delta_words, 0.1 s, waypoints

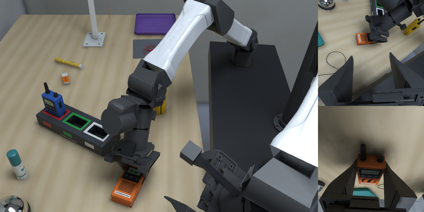R -54 649 487, -16 91 -38, 94 2 -35, 54. L 41 464 330, -50 63 59, 47 -37 80, 75. Camera 671, 0 66 75, 100 -1 0

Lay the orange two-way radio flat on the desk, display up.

R right 0 tipnear 1 open 21 L right 0
